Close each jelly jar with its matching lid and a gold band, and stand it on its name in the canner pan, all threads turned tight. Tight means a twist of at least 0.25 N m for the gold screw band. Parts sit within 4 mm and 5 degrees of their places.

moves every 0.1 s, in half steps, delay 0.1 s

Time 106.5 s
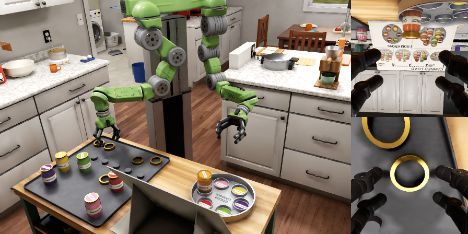C527 R404706592500600500581500559060t519462646i518538647m482538647r482462646e473646625 L551680547447534422583500444067t519542646i518459647m482458646r482542646e552660665

R500514504
R500528504
R500536504
R498532504
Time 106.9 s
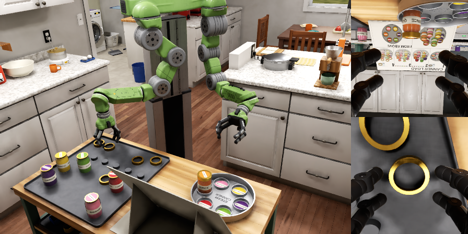C527 R404710592500600500581500559060t519462646i518538647m482538647r482462646e473648625 L551680547447534422583500444067t519542646i518459647m482458646r482542646e552660665

R500526504
R500516502
R500506500
R500502502
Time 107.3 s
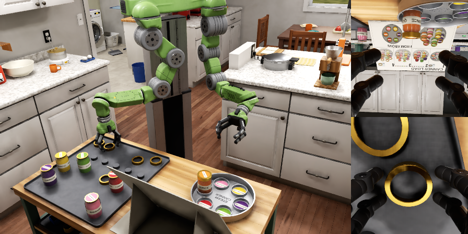C527 R403715592500600500581500559060t519462646i518538647m482538647r482462646e473649625 L551680547447534422583500444067t519542646i518459647m482458646r482542646e552660665

hold
hold
Rt500503501i500497500m500497500r500503501
Rt500508501i500491500m500491500r500508501
Rt500512501i500488500m500488500r500512501
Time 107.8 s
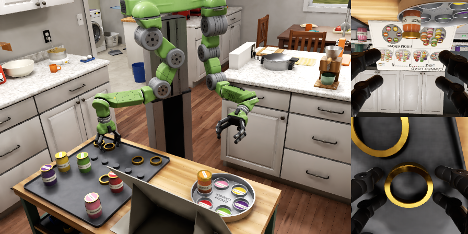C527 R404715592500600500581500559058t519463647i518537647m482537647r482463646e473649625 L551680547447534422583500444067t519542646i518459647m482458646r482542646e552660665

Rt500511500i500489500m500489500r500512500
Rt500508497i500488497m500488497r500512497
Rt500519493i500472490m500472490r500527490
R500496500500498500500t500529488i500458480m500458480r500541481
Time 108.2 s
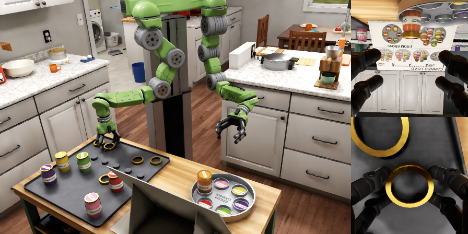C527 R404715592500600500581500559043t519471647i518530647m482530647r482470647e473649625 L551680547447534422583500444067t519542646i518459647m482458646r482542646e552660665

R498474500500494500500t499530487i500458479m500457479r500542480
R498448500500488500500i500458479r500542479
R492418492500476500500
R485402481500462500500
